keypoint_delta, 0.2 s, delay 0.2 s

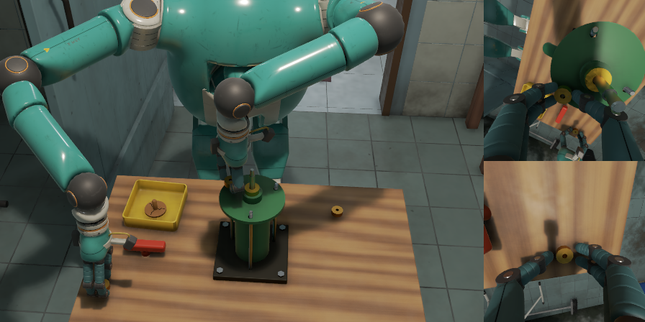R -296 1027 754, -1 99 -16, -8 -16 -98, 33, tips 0 -25 145, 12 25 147, -12 24 147. L -26 848 873, -4 99 15, 28 15 -95, 20, tips 0 19 145, 12 -18 146, -12 -18 147. Base. Camera 1049, 0 67 74, 100 1 0

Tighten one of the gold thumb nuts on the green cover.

R500503500499498495499500504t500500500i500500500m500501500 L483501503508497516551503475t500478490i500517493m500519492 B500500500
